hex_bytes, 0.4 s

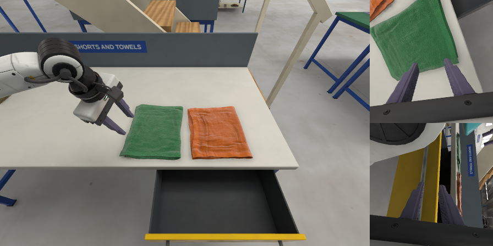R 228 587 -36, -61 28 74, 4 -92 39, 32. L -202 385 331, 10 97 24, -27 26 -93, 55. Base. Head 0 49. Camera 1356, 0 76 65, 100 0 0

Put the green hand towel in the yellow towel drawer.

908A1090483E918976C06800800800800800800916800800800800800
